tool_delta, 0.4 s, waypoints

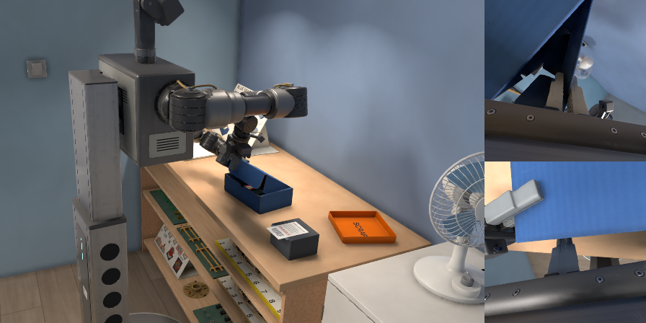R 8 700 1734, -15 97 21, 53 26 -80, 0. L 52 702 1788, 72 14 -68, 44 -85 29, 8. Base. Camera 1629, 2 36 93, 100 -6 0

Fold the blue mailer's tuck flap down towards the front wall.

R507505519501501500501 L499488500497499510499 B500500500
